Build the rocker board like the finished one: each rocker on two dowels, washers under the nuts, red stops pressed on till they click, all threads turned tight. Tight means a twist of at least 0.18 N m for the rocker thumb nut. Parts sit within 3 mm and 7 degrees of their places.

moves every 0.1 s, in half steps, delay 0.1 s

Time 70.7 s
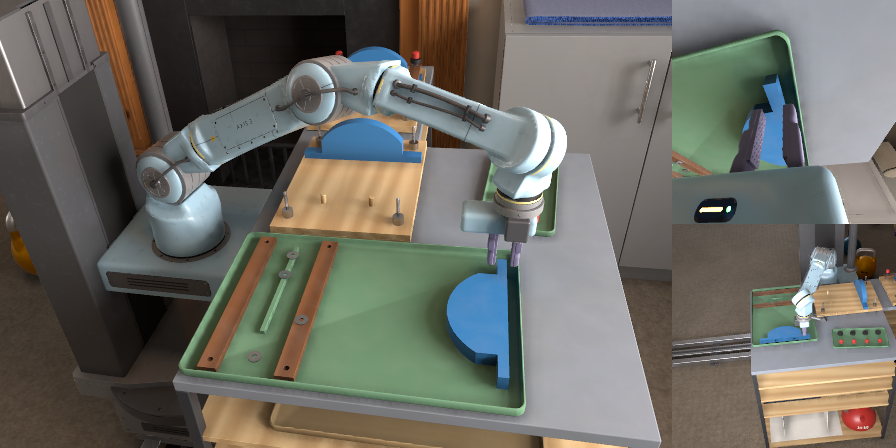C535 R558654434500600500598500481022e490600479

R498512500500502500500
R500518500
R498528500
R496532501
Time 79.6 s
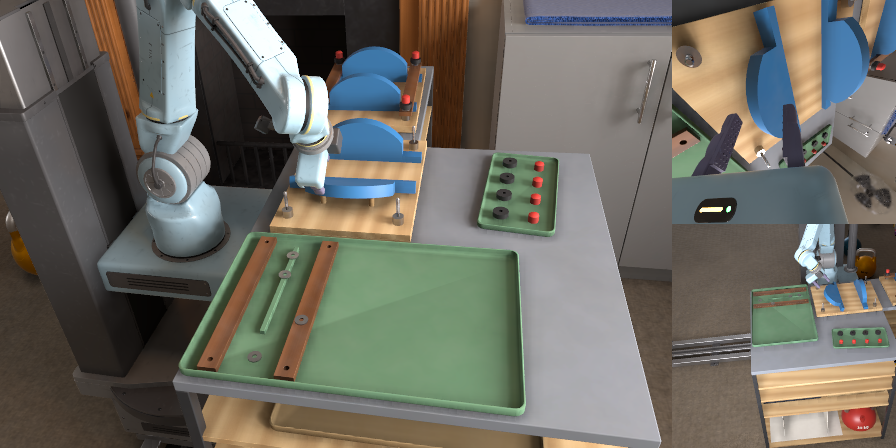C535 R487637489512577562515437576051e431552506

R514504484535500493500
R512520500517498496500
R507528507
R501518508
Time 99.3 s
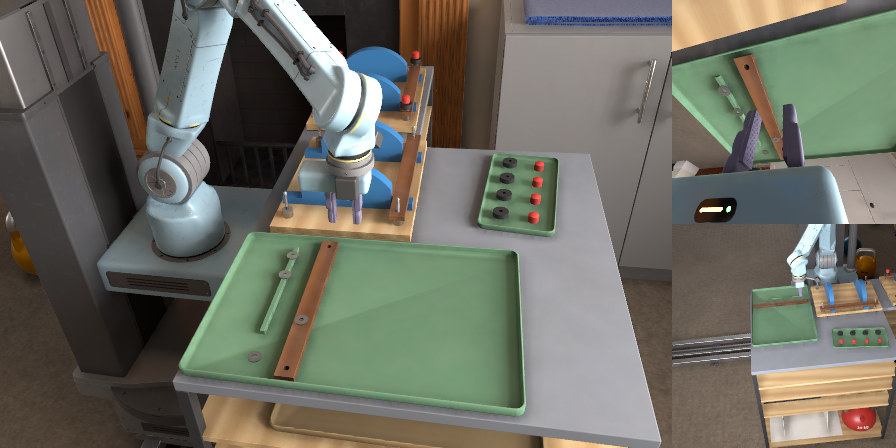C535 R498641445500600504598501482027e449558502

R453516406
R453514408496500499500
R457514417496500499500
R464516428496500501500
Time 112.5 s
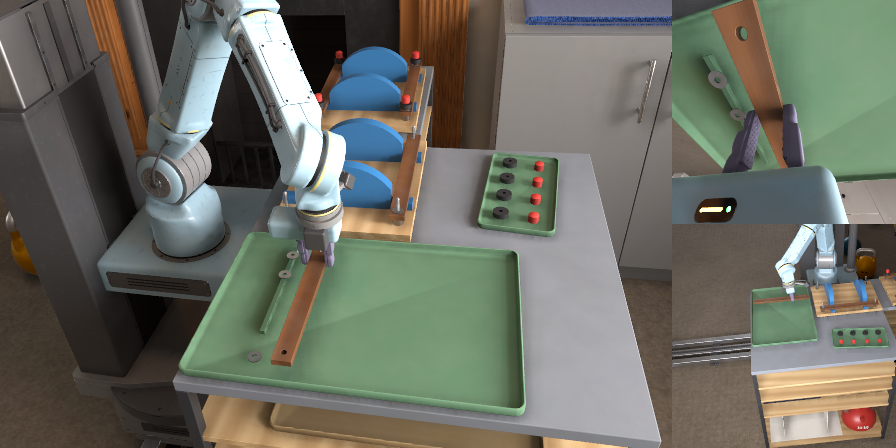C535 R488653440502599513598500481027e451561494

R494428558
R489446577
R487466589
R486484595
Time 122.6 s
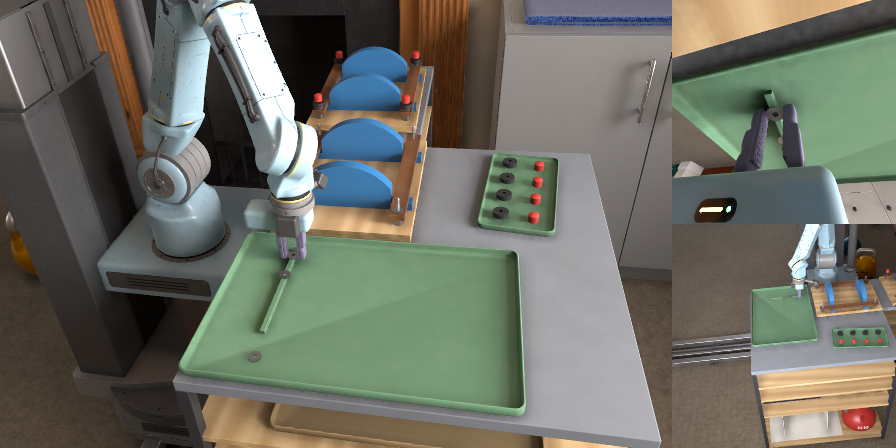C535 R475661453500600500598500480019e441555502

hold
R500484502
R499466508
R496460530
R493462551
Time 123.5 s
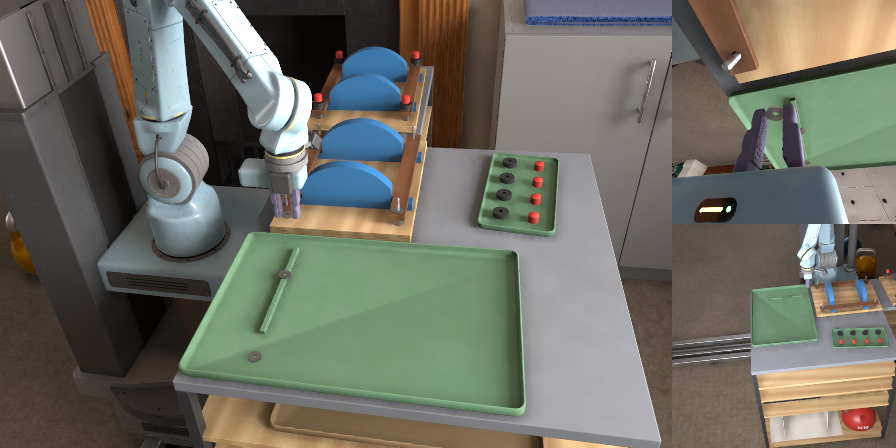C535 R473648468500600500598500481019e420551510

R492486543
R497504524
R501508508
R500504502
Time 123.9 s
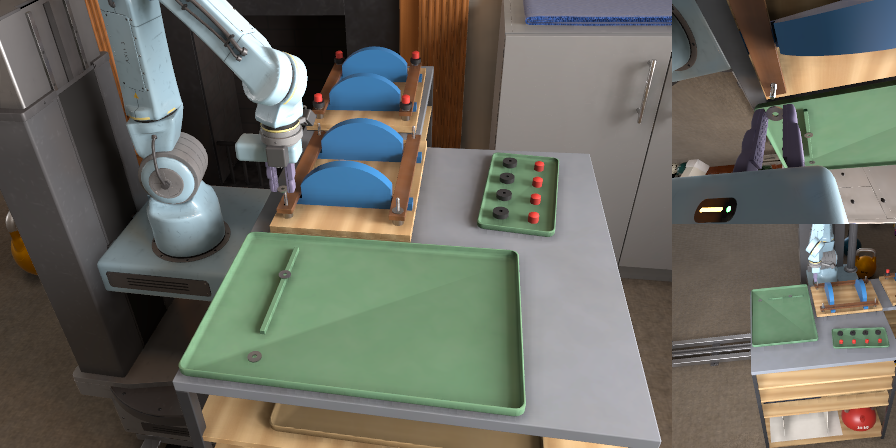C535 R471644478500600500598500481019e411550511

hold
hold
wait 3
R501500506
R503502510
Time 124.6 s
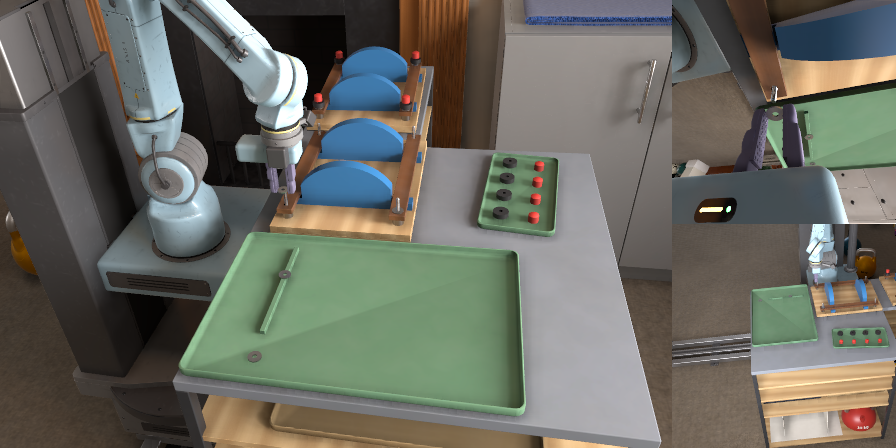C535 R471645478500600500598500481019e411550511

R503504510
R501504508
R501506506
R499508504
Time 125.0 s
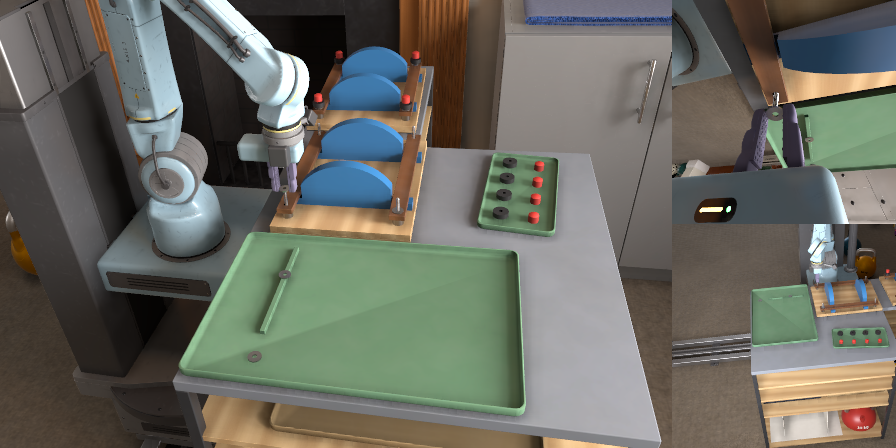C535 R471646480500600500598500481019e411550511

R500508500
R498508498
R500508498
R500508500
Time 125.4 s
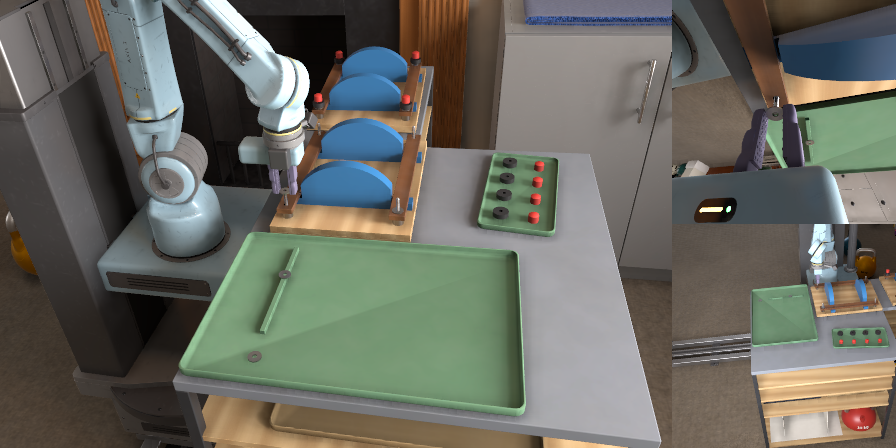C535 R471647481500600500598500481019e412550511

hold
hold
hold
R500518500
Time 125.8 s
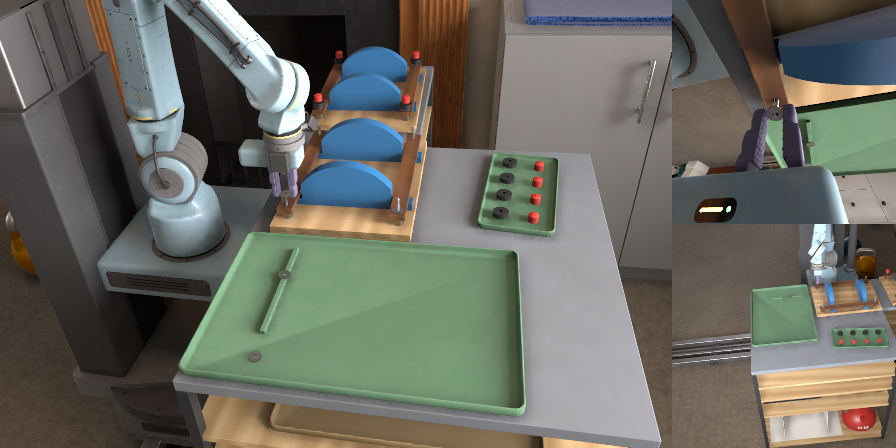C535 R471649481500600500598500481019e413550511

R500532500
R500524500
hold
R500500500
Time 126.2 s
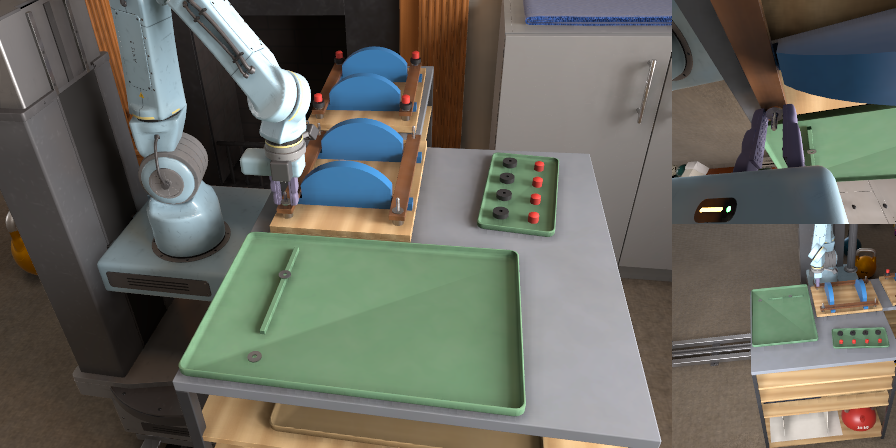C535 R471653481500600500598500481019e416550511

hold
R500500500498500500510
R500500500500500500507
hold
hold
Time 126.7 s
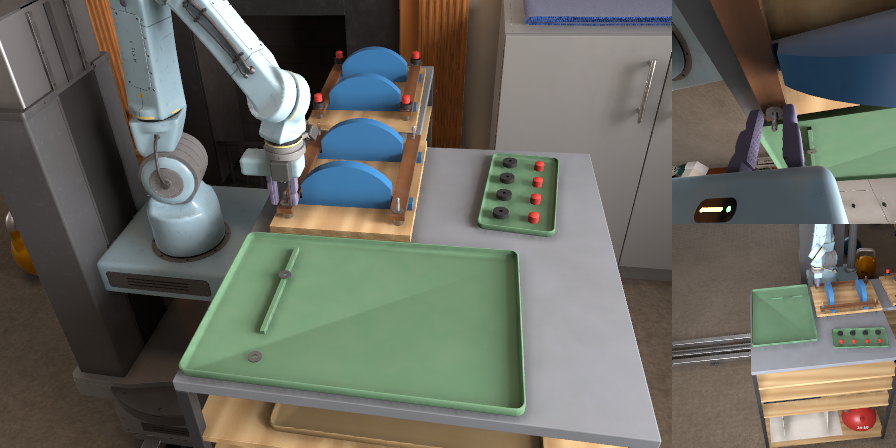C535 R471653481500600500598500481026e416550511

hold
hold
R502480500
R502460500
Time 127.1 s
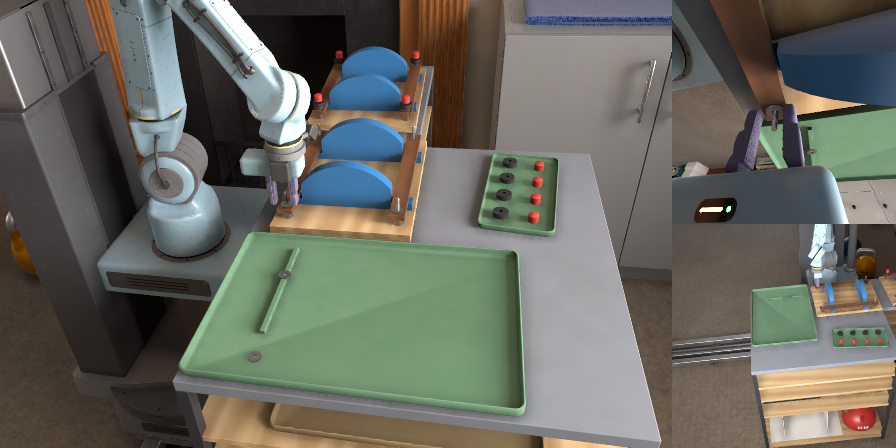C535 R471653481500600500598500481026e416550511

R503456496
R503464490
R501484476
R502504458
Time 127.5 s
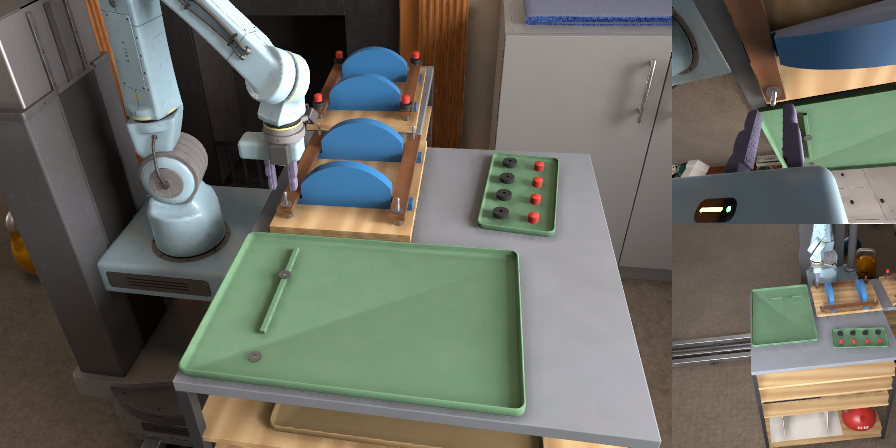C535 R472644479500600500598500481026e411550511

R503520434
R504526418
R503530409
R503530408
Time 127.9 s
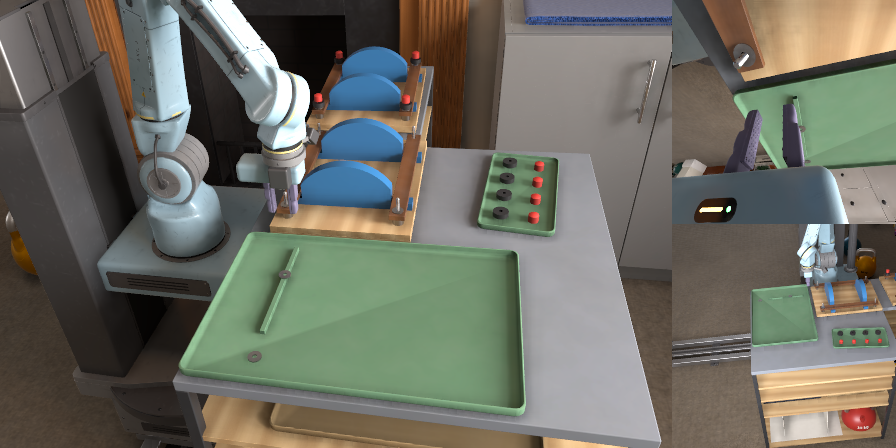C535 R473648464500600501598500481026e421551509

R503528408
R502526413498502500500
R501522436
R502514458
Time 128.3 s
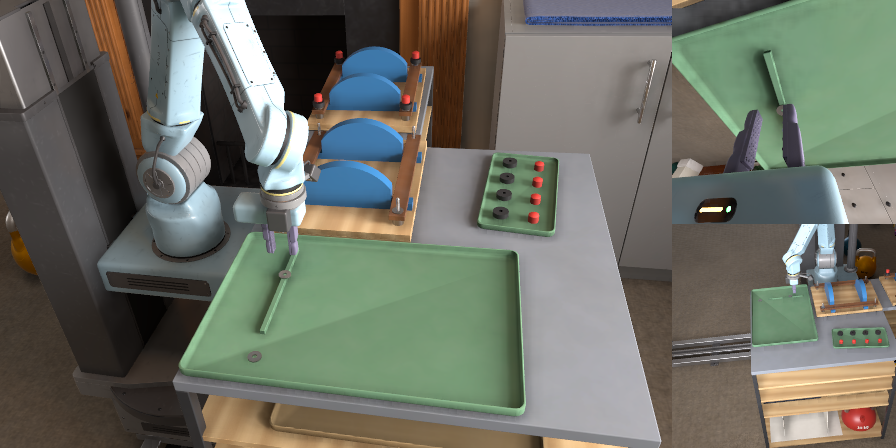C535 R473654445500600500598500481026e438555502

R501506478
hold
R500500500
hold
hold
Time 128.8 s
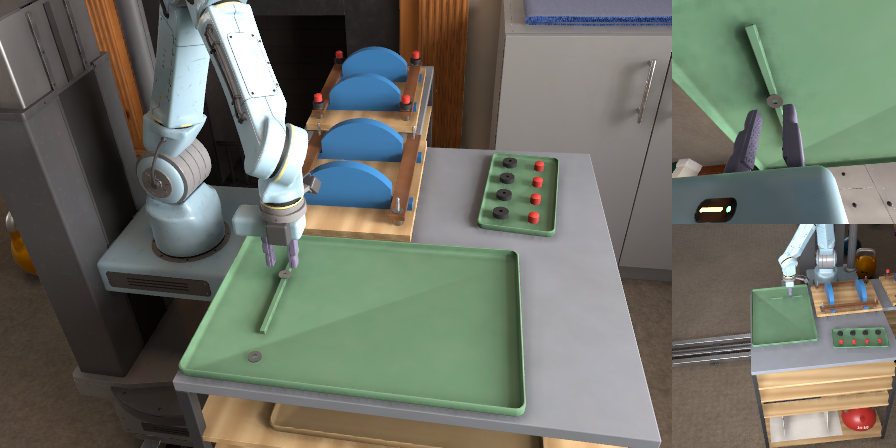C535 R473656441500600500598500481026e442556498

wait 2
R500502500
R502506500
R502514500
R500520500
R498522500
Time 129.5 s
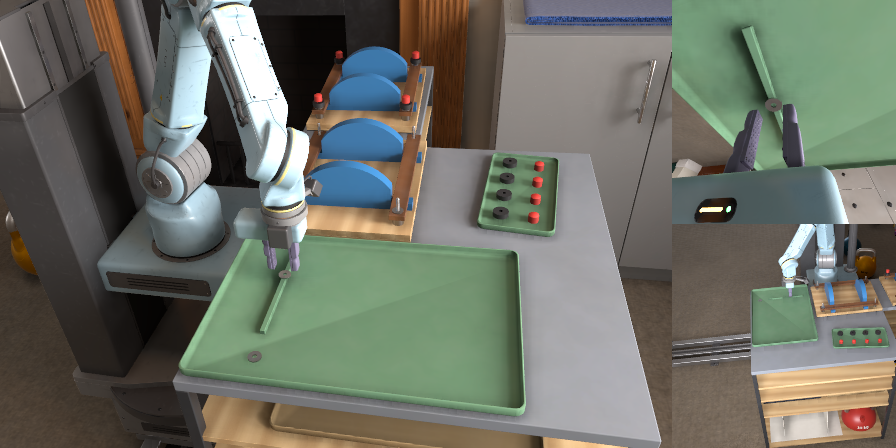C535 R474658441500600500598500481026e443557498

R496520499
R498512502
R498506502
R500502500
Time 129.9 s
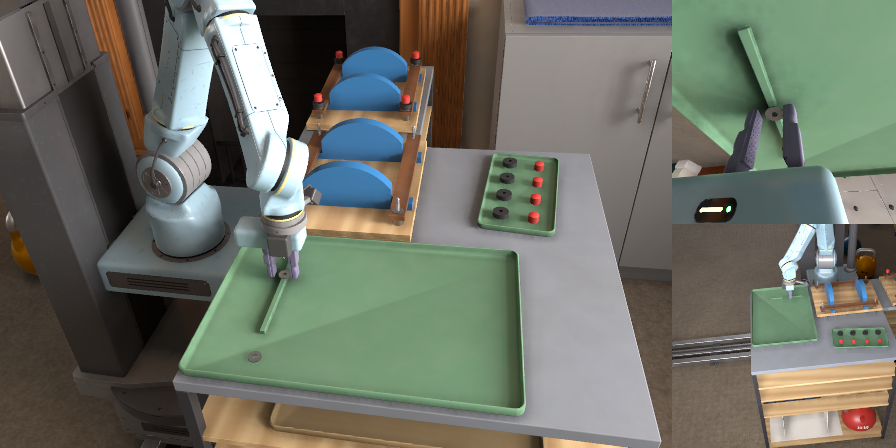C535 R473661441500600500598500481026e445558496

hold
hold
R500500500500500500474
hold
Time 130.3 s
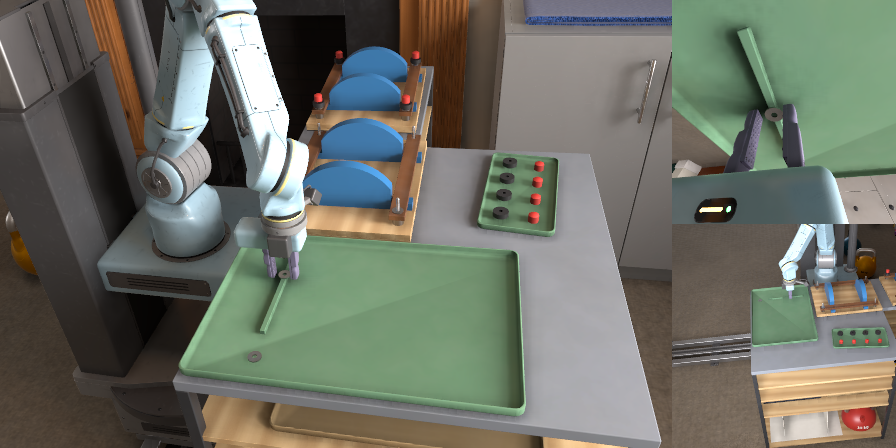C535 R473662441500600500598500481026e445558496

hold
hold
hold
hold
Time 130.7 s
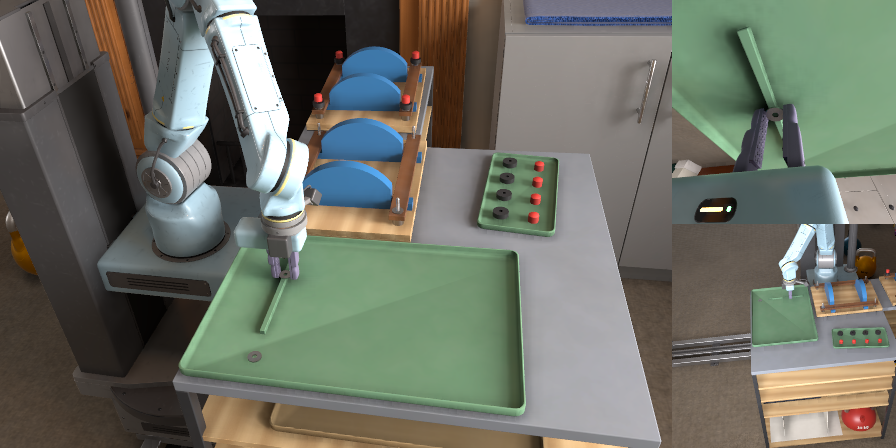C535 R473662441500600500598500481019e445558496

hold
hold
R500478502
R499452504
R500426512
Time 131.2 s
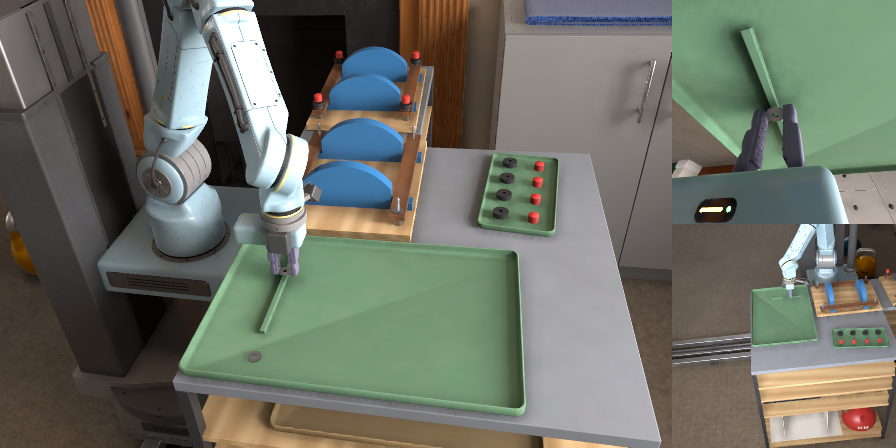C535 R473658441500600500598500480019e444557497

R504414527
R507422551
R508440572
R510464588
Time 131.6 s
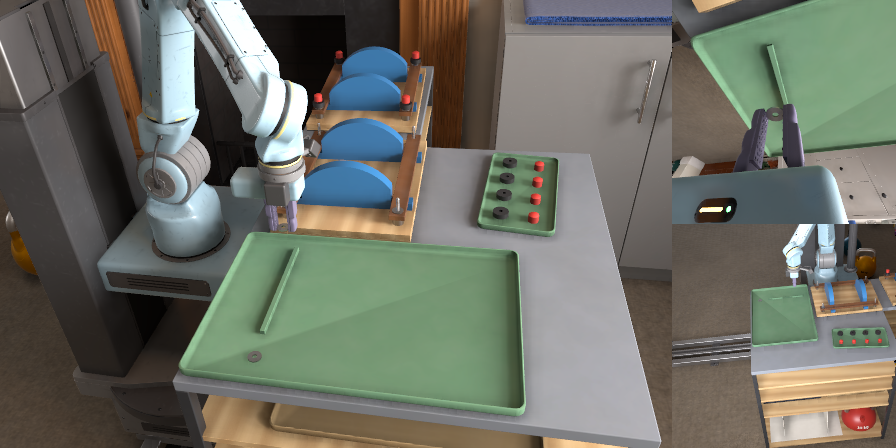C535 R474641449500600499598500480019e431553505

R510484598
R511500605
R511504605
R511506605
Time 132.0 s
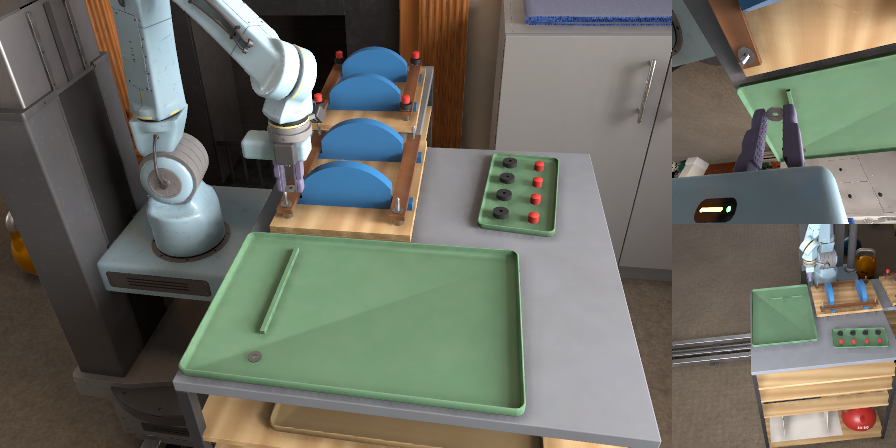C535 R476638471500600499598500480019e417550510

R511506605
R511506607
R511506605
R511506605
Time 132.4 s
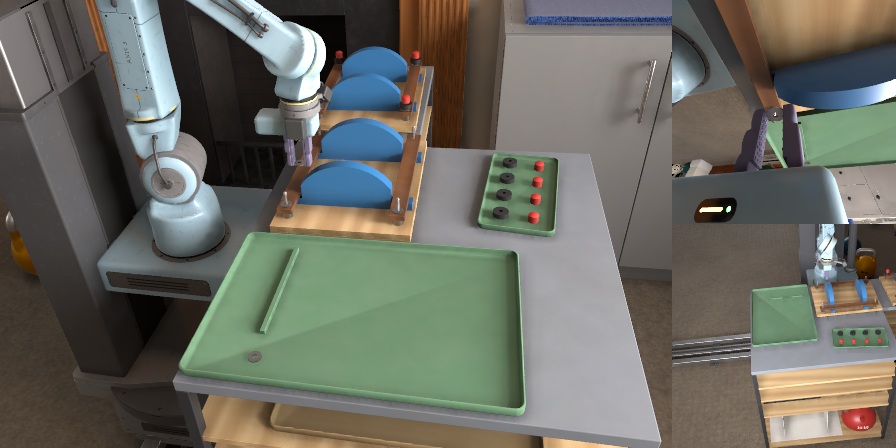C535 R478640494500600499598500480019e409550512

R511506605
R511508605
R513508605500498500500
R514506603
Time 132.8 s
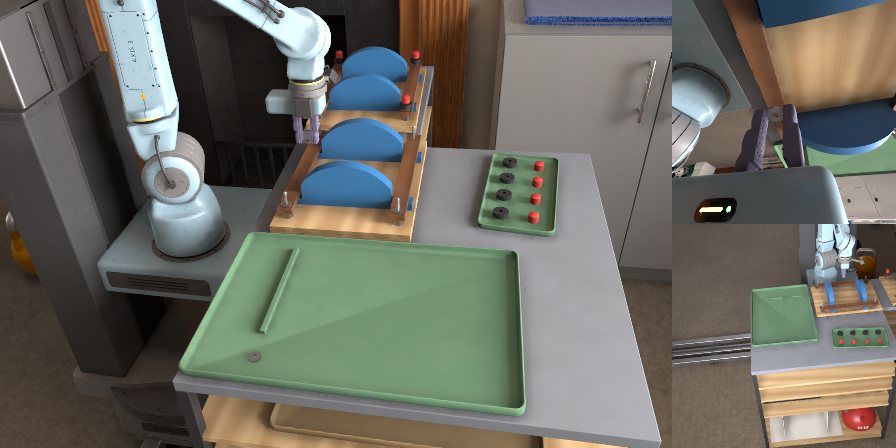C535 R481641517500600499598500480019e409550514

R511506605
R510506596
R510506582
R506514555
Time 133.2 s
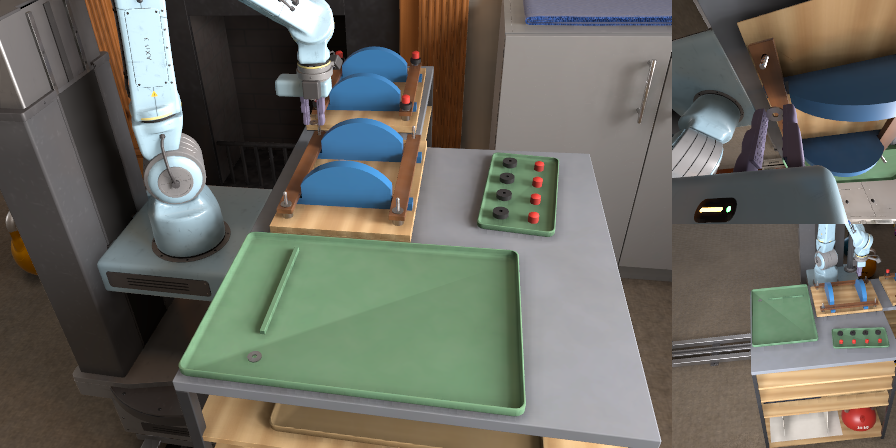C535 R483642539500600499598500481019e415550517

R504518529
R503514510
hold
hold
